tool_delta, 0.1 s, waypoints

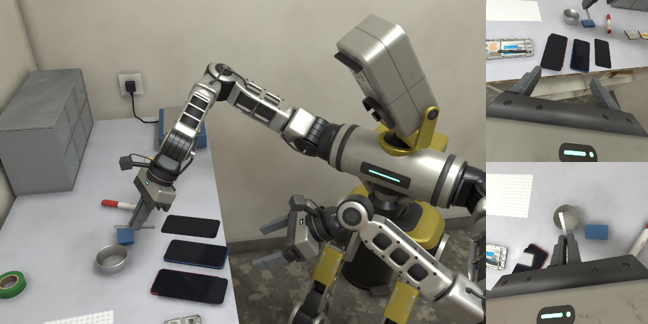R -245 640 692, -48 83 -29, -52 0 86, 5. L 45 624 606, -81 57 14, 18 0 98, 92. Camera 741, 0 56 83, 100 0 0

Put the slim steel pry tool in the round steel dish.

R542500541501500499495 L500500501499500500500
